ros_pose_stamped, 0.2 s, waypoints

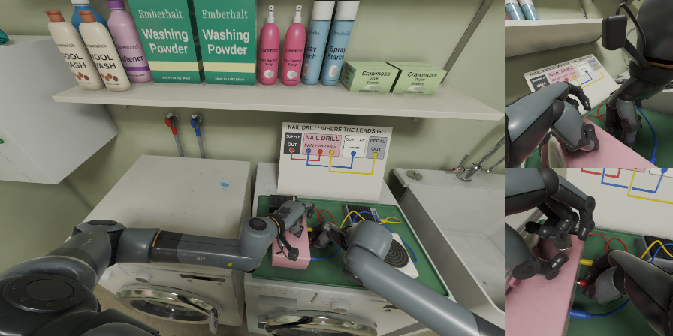R 477 -70 27, -23 41 -88, 97 -1 -26, 0, tips 19 44 122, 25 65 123, 6 44 75, -13 41 67. L 505 -29 98, 34 -45 -82, -87 18 -46, 16, tips 17 -24 106, 26 -68 109, 6 -44 75, -13 -41 66. Base. Camera 128 25 629, 71 23 -66, 31 -95 0
right_pose: {position: {x: 0.4769, y: -0.0703, z: 0.0270}, orientation: {x: -0.709, y: -0.662, z: -0.056, w: 0.237}}
right_gripper: {position: 0.0000}
right_thumb: {thumb_x: 0.0186, thumb_y: 0.0436, thumb_z: 0.1223}
right_index: {index_x: 0.0252, index_y: 0.0655, index_z: 0.1233}
right_middle: {middle_x: 0.0056, middle_y: 0.0438, middle_z: 0.0746}
right_ring: {ring_x: -0.0131, ring_y: 0.0405, ring_z: 0.0667}
left_pose: {position: {x: 0.5050, y: -0.0288, z: 0.0977}, orientation: {x: -0.566, y: 0.769, z: -0.297, w: 0.004}}
left_gripper: {position: 0.0156}
left_thumb: {thumb_x: 0.0170, thumb_y: -0.0238, thumb_z: 0.1063}
left_index: {index_x: 0.0259, index_y: -0.0677, index_z: 0.1090}
left_middle: {middle_x: 0.0056, middle_y: -0.0440, middle_z: 0.0747}
left_ring: {ring_x: -0.0131, ring_y: -0.0406, ring_z: 0.0664}
base: {forward: 0.0000, left: 0.0000, turn_left: 0.000}

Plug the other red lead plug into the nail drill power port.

right_pose: {position: {x: 0.4741, y: -0.0617, z: 0.0259}, orientation: {x: -0.708, y: -0.662, z: -0.058, w: 0.241}}
right_thumb: {thumb_x: 0.0237, thumb_y: 0.0569, thumb_z: 0.1168}
right_index: {index_x: 0.0240, index_y: 0.0525, index_z: 0.1196}
right_middle: {middle_x: 0.0056, middle_y: 0.0438, middle_z: 0.0745}
right_ring: {ring_x: -0.0131, ring_y: 0.0405, ring_z: 0.0660}
left_pose: {position: {x: 0.5050, y: -0.0294, z: 0.0854}, orientation: {x: -0.567, y: 0.765, z: -0.306, w: 0.008}}
left_gripper: {position: 0.0234}
left_thumb: {thumb_x: 0.0172, thumb_y: -0.0152, thumb_z: 0.1071}
left_index: {index_x: 0.0258, index_y: -0.0680, index_z: 0.1090}
left_middle: {middle_x: 0.0056, middle_y: -0.0439, middle_z: 0.0741}
left_ring: {ring_x: -0.0133, ring_y: -0.0407, ring_z: 0.0668}
base: {forward: -0.0001, left: 0.0000, turn_left: 0.000}
